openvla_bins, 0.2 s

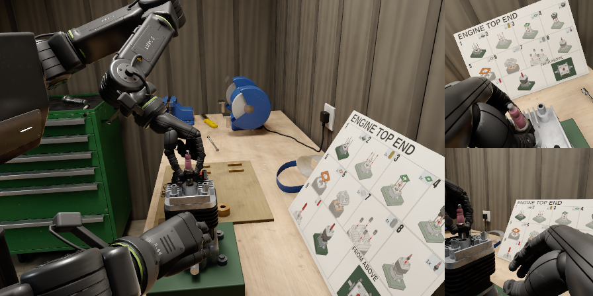R -63 130 476, -2 31 95, 85 -49 18, 11, tips 13 27 105, 18 51 105, 3 51 105, -10 52 102, -23 53 92. L -63 43 599, 14 99 0, -97 13 -22, 8, tips 13 -25 104, 13 -54 105, 6 -38 53, -9 -36 47, -18 -35 43. Base. Camera 462, -4 -94 -35

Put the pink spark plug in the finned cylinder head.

128 128 128 128 128 128 34 128 128 128 128 128 128 128 128 128 128 128 128 128 128 128 128 132 129 131 128 129 0 128 128 128 128 128 128 128 128 128 128 128 128 128 128 128 128 128 128
